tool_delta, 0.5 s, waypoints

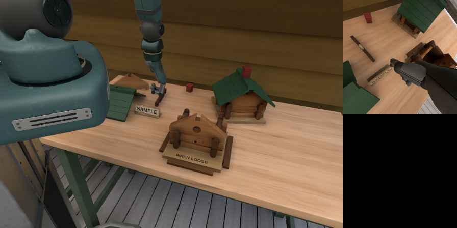R -91 398 739, -60 80 9, 79 60 -13, 0, tips 73 74 85, 22 57 86, 5 58 90. Base. Camera 1375, 1 57 82, 100 -2 0

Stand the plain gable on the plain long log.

R640417601500492487500t500500500i500500500m500500500 B500500500
